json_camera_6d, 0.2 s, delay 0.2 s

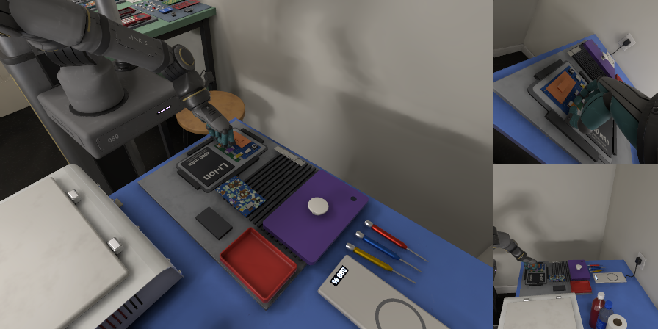R -61 -47 733, 3 70 71, 73 47 -50, 0, tips 15 31 89, 15 48 91, 6 37 55. Base. Camera 501, -3 -70 -71
{"arm": {"position": [-0.061, -0.047, 0.733], "rotation": [0.684, -0.538, 0.493, 0.729, 0.472, -0.497], "gripper": 0.000, "thumb": [0.015, 0.031, 0.089], "index": [0.015, 0.048, 0.091], "middle": [0.006, 0.037, 0.055]}, "base": [0.000, 0.000, 0.000]}

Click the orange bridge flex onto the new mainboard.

{"arm": {"position": [-0.061, -0.048, 0.733], "rotation": [0.684, -0.538, 0.493, 0.729, 0.472, -0.496], "gripper": 0.005, "thumb": [0.014, 0.026, 0.089], "index": [0.015, 0.052, 0.089], "middle": [0.006, 0.038, 0.055]}, "base": [0.000, 0.000, -0.001]}
